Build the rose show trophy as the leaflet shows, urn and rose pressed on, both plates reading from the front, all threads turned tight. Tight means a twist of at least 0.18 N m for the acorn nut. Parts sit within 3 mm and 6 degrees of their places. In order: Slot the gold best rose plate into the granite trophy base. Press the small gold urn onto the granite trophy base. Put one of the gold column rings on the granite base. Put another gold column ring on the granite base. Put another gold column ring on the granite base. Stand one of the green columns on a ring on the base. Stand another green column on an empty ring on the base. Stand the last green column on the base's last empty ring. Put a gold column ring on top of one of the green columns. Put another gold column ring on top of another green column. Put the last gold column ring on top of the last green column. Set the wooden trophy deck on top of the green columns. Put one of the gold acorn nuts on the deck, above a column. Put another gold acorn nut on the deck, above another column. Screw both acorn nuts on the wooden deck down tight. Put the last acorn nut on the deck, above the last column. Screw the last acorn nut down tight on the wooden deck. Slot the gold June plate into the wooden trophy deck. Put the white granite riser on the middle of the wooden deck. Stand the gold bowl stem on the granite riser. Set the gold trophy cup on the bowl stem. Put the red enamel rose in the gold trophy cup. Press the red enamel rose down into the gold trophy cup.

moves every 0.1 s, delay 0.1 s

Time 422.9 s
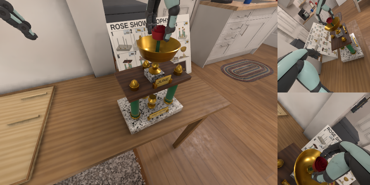C548 R511521312499600497456502590039t513514605i520565605m505565606e587505268 L447519281503600500445502416080t512525595i518397596m504397597e377517237 E500521

Rt500499500i500495500m500495500
Rt500499500i500495500m500495500
Ri500495500m500495500
Ri500495500m500494500
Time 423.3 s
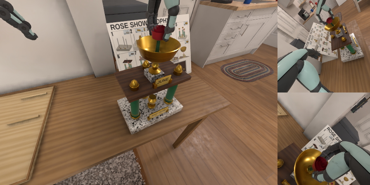C548 R511521312499600497456502590032t513514605i520559605m505559606e587505268 L447519281503600500445502416080t512525595i518397596m504397597e377517237 E500521

Ri500495500m500494500
Ri500499500m500494500
Rt500505499i500498499m500498499
Rt501513498i499495498m500496497
Rt501518496i499492497m500493496
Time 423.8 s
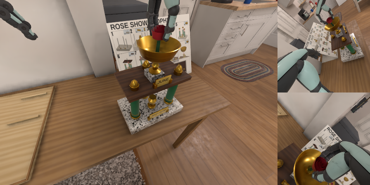C548 R511521312499600497456502590027t513515604i520556605m505554605e587505268 L447519281503600500445502416080t512525595i518397596m504397597e377517237 E500521

Rt501514497i499493498m500494497
R501496499t501514497i499492498m500493497
hold
R500496498t501515497m500492497
Rt501518496i499491498m500491497
Rt501520495i498490497
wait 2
Rt501510498i499495499m500495498
R501495499t501500500i501500500m500499500
